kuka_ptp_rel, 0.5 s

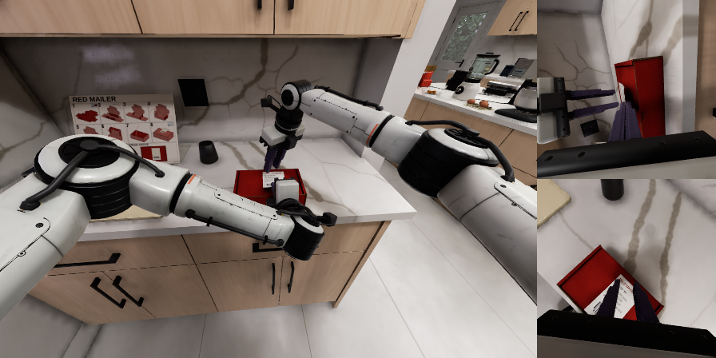R joints 93 11 -82 49 85 -79 4, 676 -61 1020, 28 19 -94, 57 -82 0, 30. L joints 96 -6 -115 95 28 -91 27, 579 -64 1008, 94 6 -34, -34 1 -94, 0. Torso joints 377. Base. Head -5 37. Camera 157 -6 1360, 79 -7 -60, -8 -100 0

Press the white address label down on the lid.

R: PTP_REL {A1 -0.81, A2 0.12, A3 -2.97, A4 0.34, A5 1.37, A6 2.80, A7 0.34}
L: PTP_REL {A1 0.34, A2 0.31, A3 0.22, A4 0.28, A5 0.13, A6 0.00, A7 -0.17}
L: GRIP(14.1)
SET_torso({t1 -1.1})
